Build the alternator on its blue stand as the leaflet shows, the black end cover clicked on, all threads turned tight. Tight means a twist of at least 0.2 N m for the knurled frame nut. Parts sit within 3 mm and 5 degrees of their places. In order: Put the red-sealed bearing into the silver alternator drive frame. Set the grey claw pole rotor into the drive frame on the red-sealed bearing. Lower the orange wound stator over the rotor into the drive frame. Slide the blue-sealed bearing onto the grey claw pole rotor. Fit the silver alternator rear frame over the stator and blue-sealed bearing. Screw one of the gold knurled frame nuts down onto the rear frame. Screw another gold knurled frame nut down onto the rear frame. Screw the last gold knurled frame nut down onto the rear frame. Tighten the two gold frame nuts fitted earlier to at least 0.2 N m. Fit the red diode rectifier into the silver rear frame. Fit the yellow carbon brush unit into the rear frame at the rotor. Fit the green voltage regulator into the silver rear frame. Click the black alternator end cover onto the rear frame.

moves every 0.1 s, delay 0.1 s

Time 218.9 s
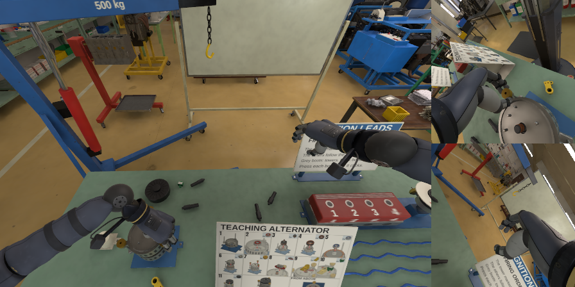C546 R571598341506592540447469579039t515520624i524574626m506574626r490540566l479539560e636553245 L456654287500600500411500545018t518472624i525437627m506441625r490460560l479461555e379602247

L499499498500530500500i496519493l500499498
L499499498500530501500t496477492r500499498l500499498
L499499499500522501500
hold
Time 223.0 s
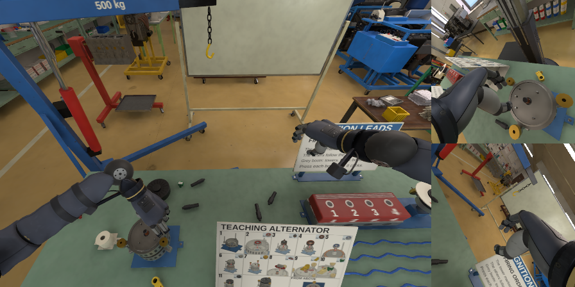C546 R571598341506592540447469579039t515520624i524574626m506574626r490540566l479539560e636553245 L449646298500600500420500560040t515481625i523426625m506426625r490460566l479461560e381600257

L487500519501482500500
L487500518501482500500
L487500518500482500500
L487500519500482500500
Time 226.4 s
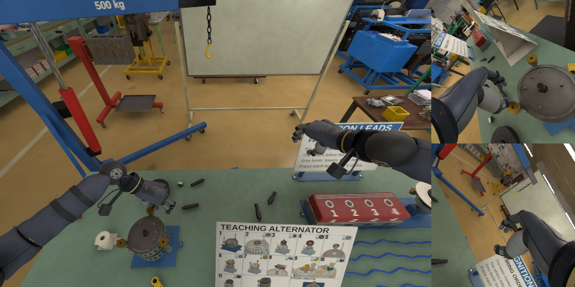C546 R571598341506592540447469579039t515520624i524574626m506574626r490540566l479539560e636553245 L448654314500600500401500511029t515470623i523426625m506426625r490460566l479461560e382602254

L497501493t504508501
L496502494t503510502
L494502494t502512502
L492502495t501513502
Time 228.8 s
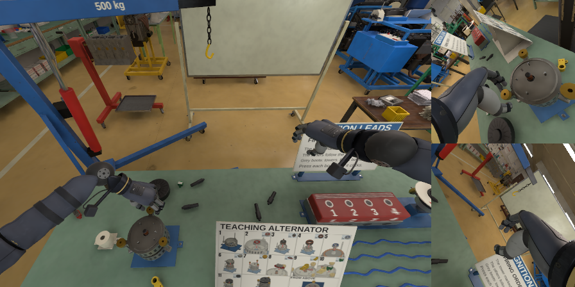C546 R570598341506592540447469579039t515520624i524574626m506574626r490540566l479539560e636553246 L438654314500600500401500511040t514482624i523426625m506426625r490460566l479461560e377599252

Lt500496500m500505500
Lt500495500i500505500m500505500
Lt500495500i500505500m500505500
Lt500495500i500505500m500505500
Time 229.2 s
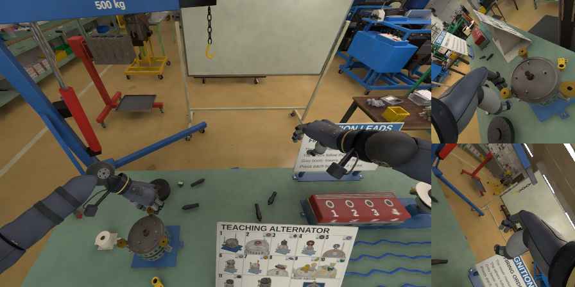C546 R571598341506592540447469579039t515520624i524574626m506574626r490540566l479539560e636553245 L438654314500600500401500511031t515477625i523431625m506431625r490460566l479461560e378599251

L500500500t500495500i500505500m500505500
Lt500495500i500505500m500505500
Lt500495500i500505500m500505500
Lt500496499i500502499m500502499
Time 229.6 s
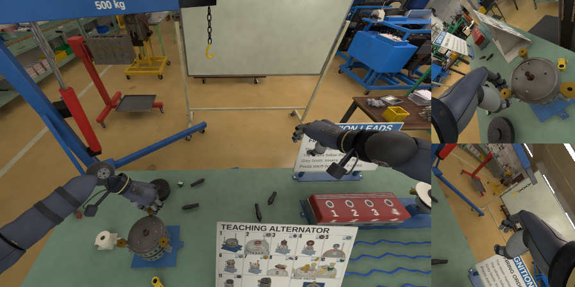C546 R571598341506592540447469579039t515520624i524574626m506574626r490540566l479539560e636553245 L439654314500600500401500511021t515473625i524436626m506437626r490460566l479461560e378599251

Lt501486496i499506498m500506497r500500498l500500498
Lt502476492i498510496m500510495r500500497
Lt503474491i498512496m500511495r500500497l501500497
L500500500500502500500t502474491i498513496m499512495r500500497
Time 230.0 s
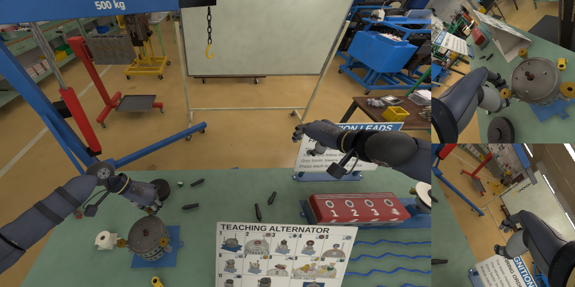C546 R571598341506592540447469579039t515520624i524574626m506574626r490540566l479539560e636553245 L438654314500600500401500511019t515471624i524437625m506438625r490460564l479461558e378599251

L500499500500512500500r500500497l501500497
L500499500500523500500r500500497
L500500500500528500500i498514495r500500497l500500498
L500500499500530500500r500499497l500500498
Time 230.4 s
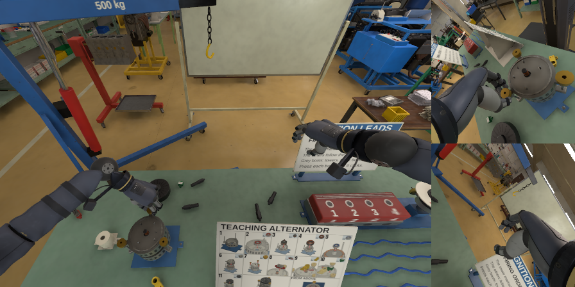C546 R571598341506592540447469579039t515520624i524574626m506574626r490540566l479539560e636553245 L438654314500600500405500532018t518471625i523436626m505439625r490460560l479461555e380599255

L500500498500530500500t497475490i498515495m501509496l500500498
L499500497499530501500
L499499497499530501500i498517495m501507497r500499498l500499498
L499499498500528501500t495476491i498516495l500499499
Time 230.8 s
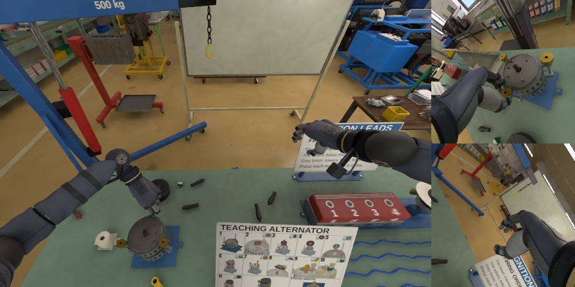C546 R571598341506592540447469579039t515520624i524574626m506574626r490540566l479539560e636553245 L439654314500600500428500569017t520470624i523436626m505441624r490459558l479461553e385600264

L498499498500518500500
Lt490476491r499498499l500499499
L497499498500502501500
Lt488476491l500499499
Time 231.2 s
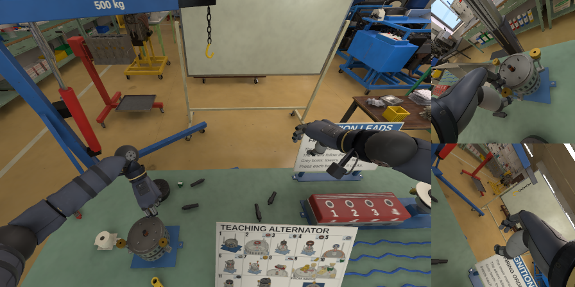C546 R570598341506592540447469579039t515520624i524574626m506574626r490540566l479539560e636553245 L439654314500600500443500582016t523470624i523435626m505442625r490458556l478459551e388600269

hold
Lt487476491m501506497
L499500499500500500500
Lt498478492i498517494
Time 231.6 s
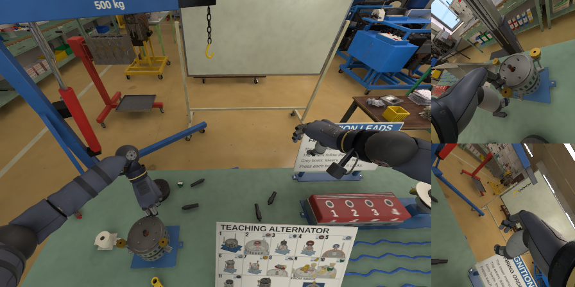C546 R570598341506592540447469579039t515520624i524574626m506574626r490540566l479539560e636553245 L439654314500600500444500583012t508466623i523435626m506442624r490457556l478458551e389600270

Lt511482494i498514495m499507496
Lt513484495i498515495m499508496
hold
Lt512488496i498512496m500503498r500500501l500500501
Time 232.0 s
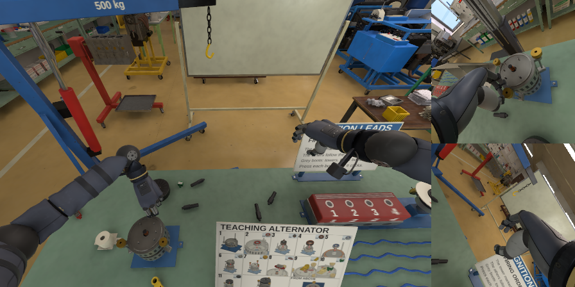C546 R570598341506592540447469579039t515520624i524574626m506574626r490540566l479539560e636553245 L440654314501600500444500583003t505460621i524437626m506446622r490457556l478458551e389600270

Lt511502501i499503499m500493502r500503503l501501503
Lt508516503i500493500m501483503r500503506l501502507
Lt508519503i500490500m501481503r500501505l501502505
Lt510519502i500490499r500500504
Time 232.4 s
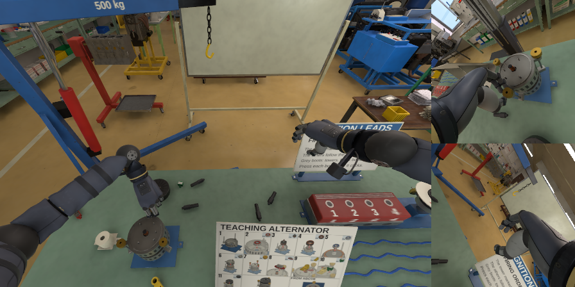C546 R571598341506592540447469579039t515520624i524574626m506574626r490540566l479539560e636553245 L439654314500600500444500583021t509469623i524433626m506435625r490460560l479460555e389600270

Lt505510501i500495500l500500502
Lt502503501r500500502
Lt499499500r500500502l500500502
L500496500t499498500r500500502
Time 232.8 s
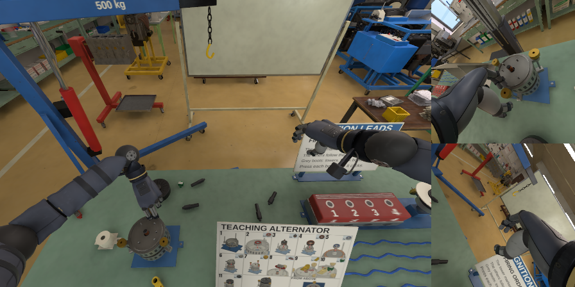C546 R571598341506592540447469579039t515520624i524574626m506574626r490540566l479539560e636553245 L439654314500600500444500583041t516482625i524426626m507426626r490460564l478461558e389600270

L498490498r500500502
L498484498500501500500e494492502
L499479499e492486506
L500482500e493487506
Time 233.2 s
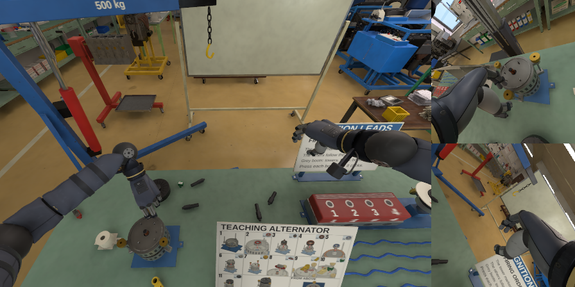C546 R571598341506592540447469579039t515520624i524574626m506574626r490540566l479539560e636553245 L439649313500600501445500583040t515481624i524426626m507426626r490460566l478461559e388599270

hold
L500499500
hold
hold
L496500493499501500500
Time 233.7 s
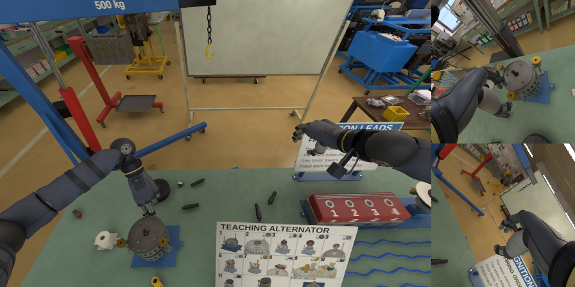C546 R571598341506592540447469579039t515520624i524574626m506574626r490540566l479539560e636553245 L438646313500600500444500583040t515481624i524426626m507426626r490460566l478461559e386595271

L489500481499503500500
L481499469500505500500
L475499460500507500500
L473500456500508500500
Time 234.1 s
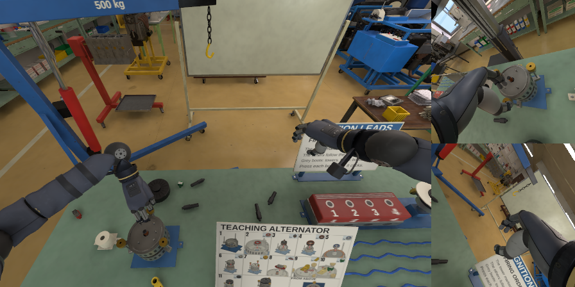C546 R571598341506592540447469579039t515520624i524574626m506574626r490540566l479539560e636553245 L434646306500600500448500585040t515481624i524426626m507426626r490460566l478461559e381593266

L474500456500508500500
L480503465500507500500
L486508477499505500500
L493512488
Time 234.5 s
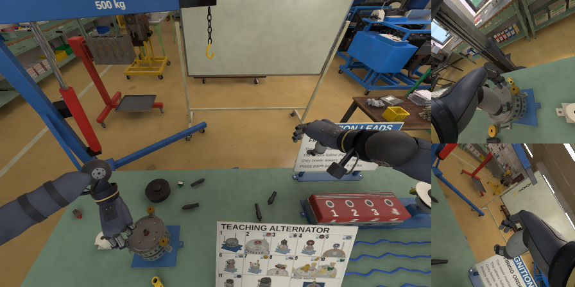C546 R571598341506592540447469579039t515520624i524574626m506574626r490540566l479539560e637553246 L424646289500600501458499591040t515481624i524426626m507426626r490460566l478461559e371586253

L497515496
L499515500
L500513500
L500509500
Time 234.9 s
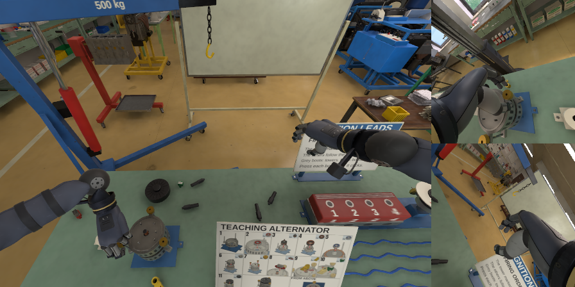C546 R571598341506592540447469579039t515520624i524574626m506574626r490540566l479539560e636553245 L421652286500600500460500591040t515481624i524426626m507426626r490460566l478461559e370586250

hold
hold
hold
hold
hold
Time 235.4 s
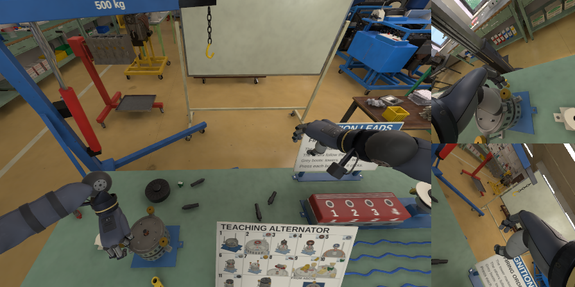C546 R571598341506592540447469579039t515520624i524574626m506574626r490540566l479539560e636553245 L421654286500600500460500591040t515481624i524426626m507426626r490460566l478461559e371587250

L500499500
hold
L500499500
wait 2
L504500492
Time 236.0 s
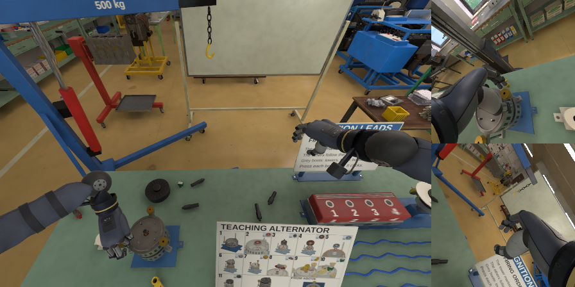C546 R571598341506592540447469579039t515520624i524574626m506574626r490540566l479539560e636553245 L421654286500600500459500591040t515481624i524426626m507426626r490460566l478461559e371587250

L507500486
L507500489
L506500496
L507500498t500493500
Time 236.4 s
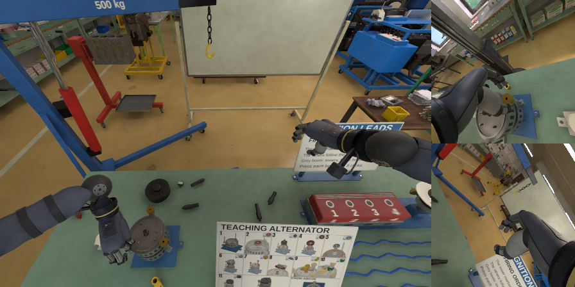C546 R571598341506592540447469579039t515520624i524574626m506574626r490540566l479539560e636553245 L424654283499600500459500591046t516486625i524426626m507426626r490460566l478461559e370587249

L507500497t499491499
L507500496t497489499
L508500494t496487499
L508500493t495485498
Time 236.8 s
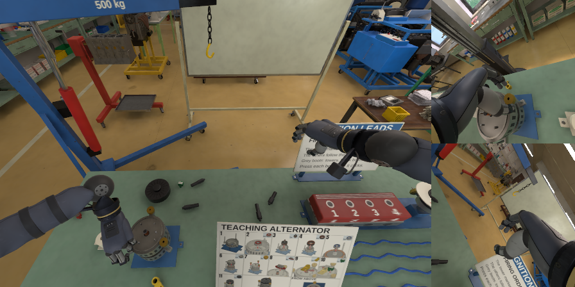C546 R571598341506592540447469579039t515520624i524574626m506574626r490540566l479539560e637553245 L425654282499600500459499591048t518489625i524426626m507426626r490460566l478461559e371587249

L506500492t497483498
L504499491t499481498
L501499490t503482498
L498500490t507485498
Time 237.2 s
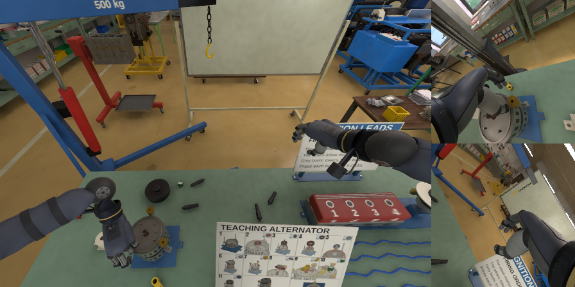C546 R571598341506592540447469579039t515520624i524574626m506574626r490540566l479539560e636553245 L427654280500600500460500592038t508479624i524426626m507426626r490460566l478461559e370588248

L496501492t508492499
L495501496t506500500
L495500498t504505501
L495500499t503508502
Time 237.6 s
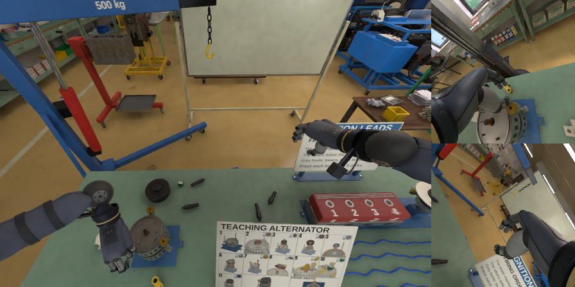C546 R571598341506592540447469579039t515520624i524574626m506574626r490540566l479539560e636553245 L426654278500600500460500591026t515467622i524426626m507426626r490460566l478461559e370587247

L495500499t503510502
L494500501t503512502
L492501503t503514502
L492501505t502516502
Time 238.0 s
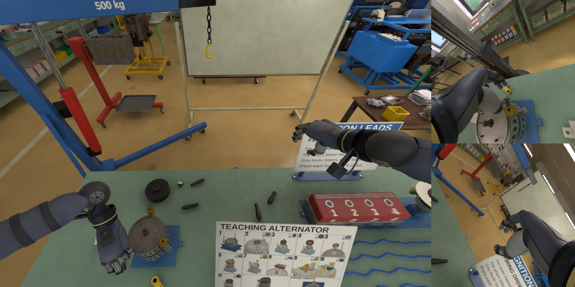C546 R570598341506592540447469579039t515520624i524574626m506574626r490540566l479539560e636553246 L424653277500600499460500592029t516470623i524426626m507426626r490460566l478461559e368585246

L493502506t501517502
L494502508t500519502
L495502510t500521502
L496502511t499524502
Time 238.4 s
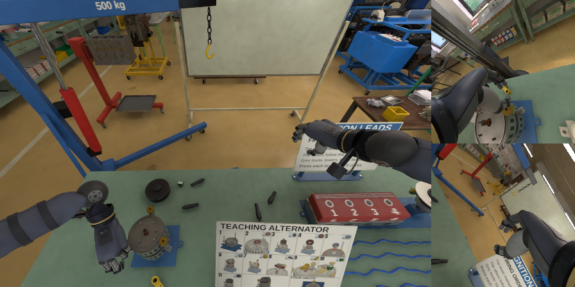C546 R570598341506592540447469579039t515520624i524574626m506574626r490540566l479539560e636553246 L422653278500600499460501592029t518470622i524426626m507426626r490460566l478461559e368584247

L496502512t498526502
L498502514t497529502
L500502515t495531502
L501502515t493534502
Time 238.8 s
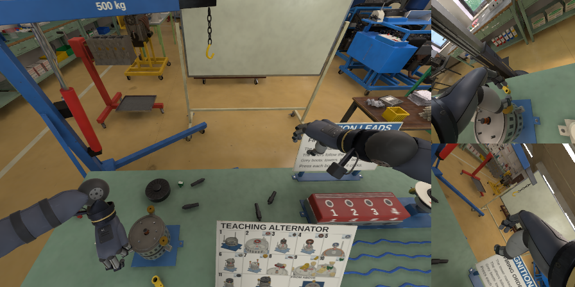C546 R571597342506591540447469579039t515520624i524574626m506574626r490540566l479539560e636554247 L422654280500600498460501592028t522469622i524426626m507426626r490460566l478461559e369585248

L502502515t489536501
L499502521t486537500
R501502504 L496503527t484537499
L498502520t484520498
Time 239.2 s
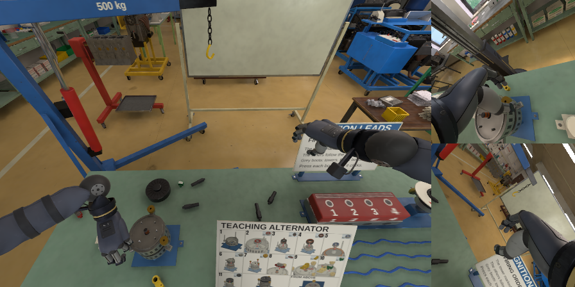C546 R571597342506591540447469579039t515520624i524574626m506574626r490540566l479539560e637553247 L422653285499600500459500591055t517496625i524426626m507426626r490460566l478461559e370586249

R500501502 L499500506t499485501
Lt504476502
Lt506479501
Lt503489500
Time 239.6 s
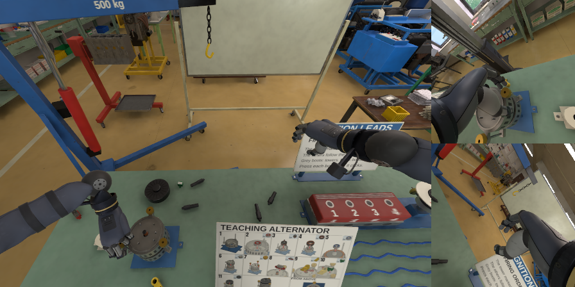C546 R571598341506592540447469579039t515520624i524574626m506574626r490540566l479539560e636553245 L421654286500600499459500591047t513487625i524426626m507426626r490460566l478461559e371587250

hold
L500501502
L500501502
L500501500
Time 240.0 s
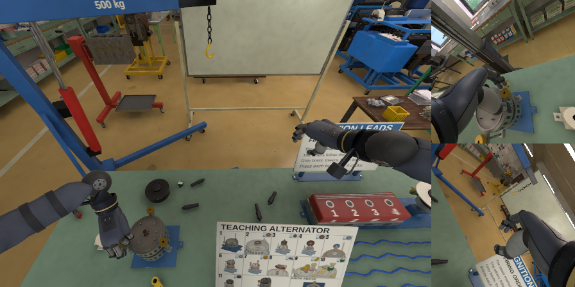C546 R571598341506592540447469579039t515520624i524574626m506574626r490540566l479539560e636553245 L421654286500600499459500591040t515481625i524426626m507426626r490460566l478461559e371587250

R500499499
hold
hold
L500500500500479500500t500499500i500501500m500501500
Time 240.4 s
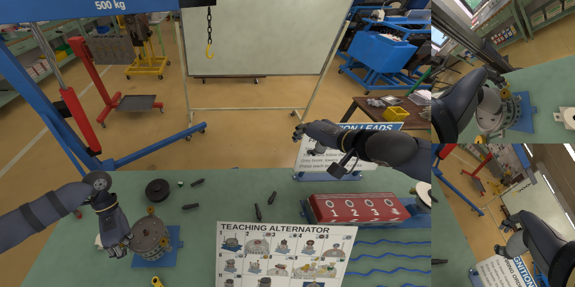C546 R571598341506592540447469579039t515520624i524574626m506574626r490540566l479539560e636553245 L421654287500600500460500591040t515481625i524426626m507426626r490460566l478461559e371588251

L500500500500458500500
L499499499501449500500
L500499499501448500500e482463471
L500499499500448500500
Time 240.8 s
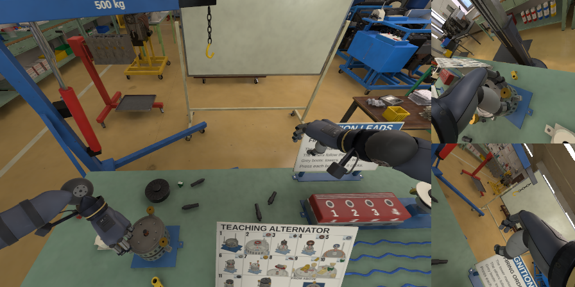C546 R571598341506592540447469579039t515520624i524574626m506574626r490540566l479539560e636553245 L421654286499600500422500563038t515480625i524427626m507427626r490460566l478461559e366581242

L500499501500451499500
L500499501501469499500
L500499501501488500500
hold
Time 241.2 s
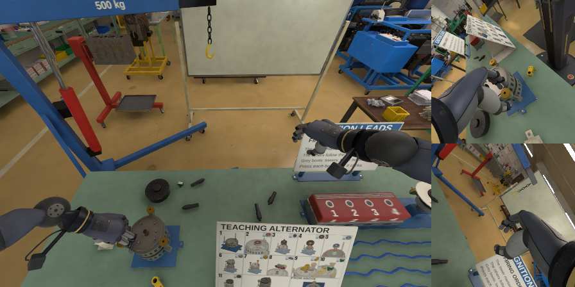C546 R571598341506592540447469579039t515520624i524574626m506574626r490540566l479539560e636553245 L421654287499600500400499503038t515480625i524427626m507427626r490460566l478461559e361567234

hold
hold
hold
L501500499
L501500498
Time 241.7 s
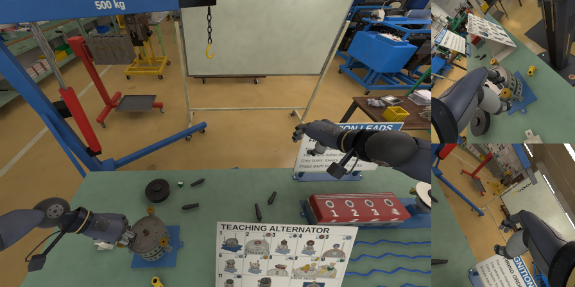C546 R571598341506592540447469579039t515520624i524574626m506574626r490540566l479539560e636553245 L421654287499600500400499502038t515480625i524427626m507427626r490460566l478461559e361566234

hold
hold
hold
Lt500494500i500506500m500506500
hold
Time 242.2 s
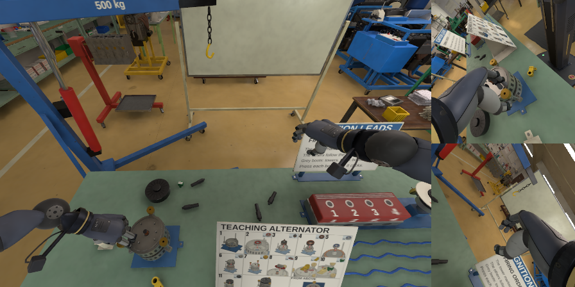C546 R571598341506592540447469579039t515520624i524574626m506574626r490540566l479539560e636553245 L422654286499600500400499502038t515480625i524427626m507427626r490460566l478461559e361566234

Lt500494500i500506500m500506500
Lt500494500i500506500m500506500
Lt500494500i500506500m500506500
Lt500499500i500506500m500506500
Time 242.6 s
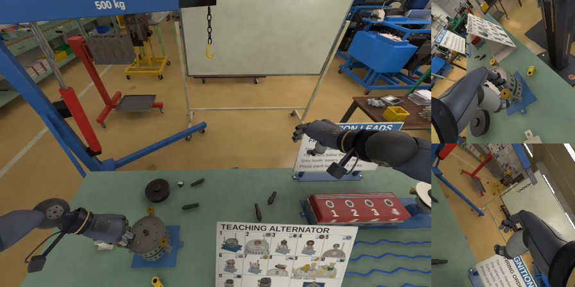C546 R571598341506592540447469579039t515520624i524574626m506574626r490540566l479539560e636553245 L422654286499600500400499502023t515473625i524435626m507435626r490460566l478461559e361566234

Lt501494498i499503499m500503499
Lt502483494i498507497m499507496r500500498l501500498
Lt503474491i498511496m499510495r500500497
Lt503473490i498513495m499512494r500500497l501500497
L500499500500506500500r500500497
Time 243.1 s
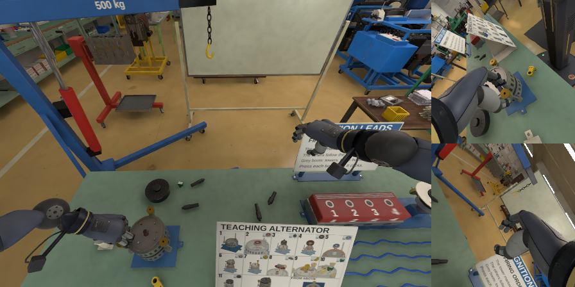C546 R571598341506592540447469579039t515520624i524574626m506574626r490540566l479539560e636553245 L422654286499600500400499502019t515471624i524437625m506437625r490460564l479461558e361566234

L501499500500518500500r500500497l501500498
L501499500500527500500r500500497l500500498
L500499500500529500500r500500497l500500498
L500499499499530500500
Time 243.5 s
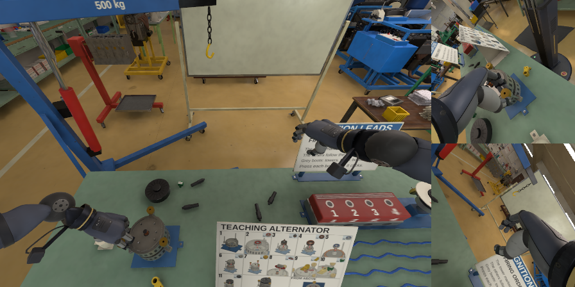C546 R571598341506592540447469579039t515520624i524574626m506574626r490540566l479539560e636553245 L422654286499600500403499524018t518470624i524437625m506438625r490460561l479461555e362571236

L500499498499530500500t496475491i498514496m500510496r500499497l500499498
L500499498500530500500
L499499498500530500500t492476491i498515495l500499498
L499499498500524501500
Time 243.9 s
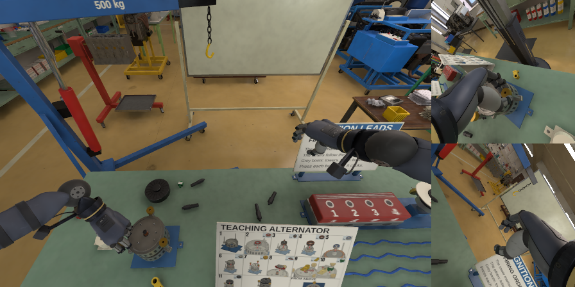C546 R571598341506592540447469579039t515520624i524574626m506574626r490540566l479539560e636553245 L422654286500600500422500563017t522469624i524435626m505439625r490459557l479460552e366581242

L499499498499512501500t490476491r500499499l500499499
hold
Lt487476491i498517494m501507496r500498499
hold
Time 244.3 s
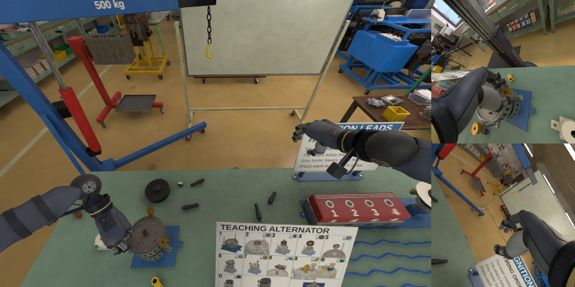C546 R571598341506592540447469579039t515520624i524574626m506574626r490540566l479539560e636553245 L422654286500600500437500577016t523469624i524435626m505440625r490458556l478459551e368585245

L499500499500500500500t486477490
Lt485477490i497516495
hold
hold
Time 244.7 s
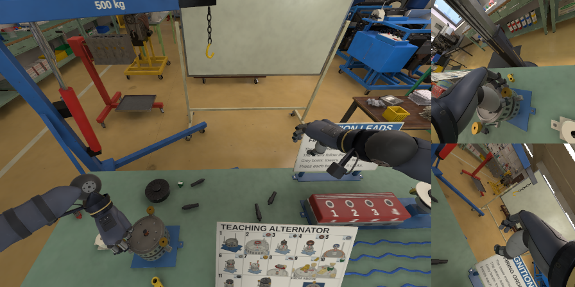C546 R571598341506592540447469579039t515520624i524574626m506574626r490540566l479539560e636553245 L422654287500600500436500577015t509467623i525435626m505440624r490457556l478459551e368585246

Lt506483495i496517494m501507497r499500500
Lt515487497i497513496m500506497
Lt514491498i497514495m500507497
Lt513490498m499508497
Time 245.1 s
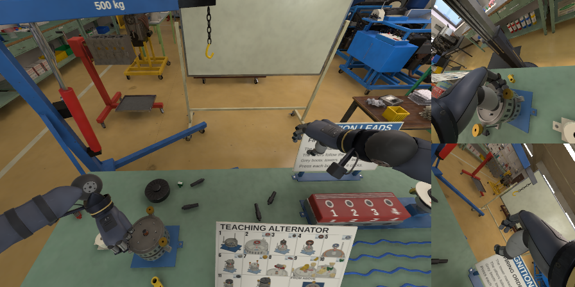C546 R570598341505592540447469579039t515520624i524574626m506574626r490540566l479539560e636553245 L422654287500600500437500578000t504454618i524438625m506443623r490457556l478459551e368585246

Lt512495499i498511496m500504498r500500501l500500501
Lt508510504i499501499m500494501r501503503l501502503
Lt510524506i500491500m501485502r501503506l501502505
Lt510527506i500489500m500484502r500501505
Lt512529506i500489500r500500504
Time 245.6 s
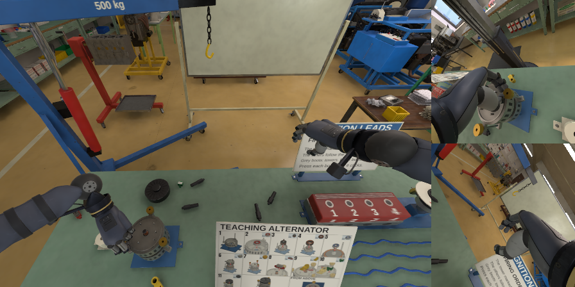C546 R570598341505592540447469579039t515520624i524574626m506574626r490540566l479539560e636553245 L422653287500600500437500578013t506461620i524433625m506433625r491460561l479461555e368585246

Lt512520502i500495500m500496500l500500502
Lt503504501i500499500r500500502
Lt499497500r500500502l500500502
L502495499r500500502l500500502
